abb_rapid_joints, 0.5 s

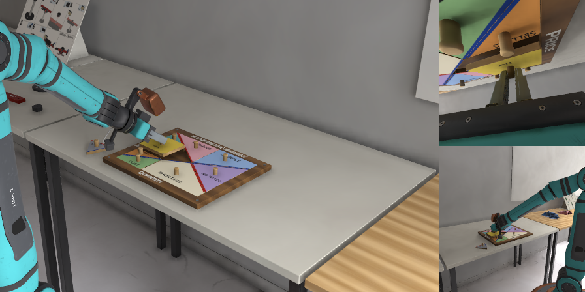R joints -42 -6 132 -79 29 101, 576 320 51, 80 7 -60, -9 100 0, 13. Base. Camera -124 -1105 776, 48 76 -43, 85 -53 1
MoveAbsJ [-42.0,-5.9,132.4,-78.5,29.3,101.1], vmax, fine, tool0;
g_MoveTo 12.6;
Set_base [0.0,0.0,0.0];

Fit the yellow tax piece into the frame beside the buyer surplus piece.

MoveAbsJ [-42.3,-5.3,132.9,-80.6,29.8,103.7], vmax, fine, tool0;
g_MoveTo 0.0;
Set_base [-0.1,0.0,0.0];
